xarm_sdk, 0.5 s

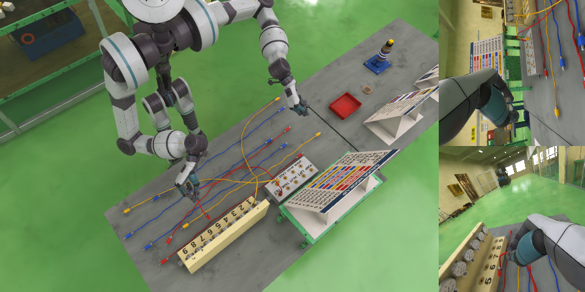R 555 -252 178, 76 -11 -64, -15 -99 -1, 0, tips 22 49 153, 25 63 155, 9 56 79. L 541 471 224, 59 53 -60, -70 71 -7, 14, tips 21 -34 153, 23 -82 154, 9 -54 93. Base. Camera 1021 -468 1580, -38 30 -88, 62 78 0
right.set_servo_cartesian([555.5, -252.1, 178.4, -179.3, -50.6, -9.4])
right.set_gripper_position(0)
right.move_thumb(21.8, 48.7, 153.0)
right.move_index(25.2, 63.4, 154.8)
right.move_middle(8.6, 55.8, 78.7)
left.set_servo_cartesian([541.0, 470.7, 224.1, -173.7, 52.7, -130.1])
left.set_gripper_position(98)
left.move_thumb(21.3, -33.9, 153.0)
left.move_index(23.2, -81.8, 154.4)
left.move_middle(8.9, -54.3, 92.8)
base.move(0.0, 0.0, 0.0)

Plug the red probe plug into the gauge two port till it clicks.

right.set_servo_cartesian([512.1, -319.3, 146.1, -180.2, -50.6, -28.1])
right.move_thumb(24.0, 73.8, 142.8)
right.move_index(30.3, 37.6, 143.1)
right.move_middle(8.6, 55.5, 78.9)
left.set_servo_cartesian([540.9, 470.5, 223.7, -173.8, 52.7, -130.1])
left.set_gripper_position(100)
left.move_thumb(21.8, -33.3, 153.0)
left.move_index(22.8, -82.3, 154.5)
left.move_middle(8.9, -54.3, 92.4)
base.move(0.0, 0.1, 0.0)
